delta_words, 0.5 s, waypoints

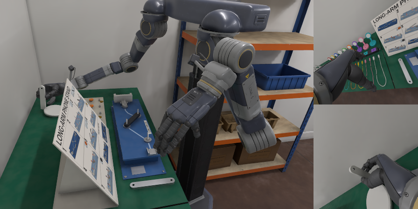R -536 521 1017, -8 5 -100, -100 0 8, 18, tips 12 29 124, 25 60 125, 7 62 126, -10 41 57, -22 41 52. L 75 334 453, 0 100 0, 87 0 50, 96, tips 15 12 123, 21 -106 124, 4 -106 125, -13 -107 122, -28 -104 102. Base. Camera 613, 3 47 88, 100 -6 0

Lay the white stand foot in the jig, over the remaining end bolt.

R right 50 up 40 tipaway 8 ccw 16 close 15t507534486i497484493m499482492r499500499l500500499 L right 0 B499501500
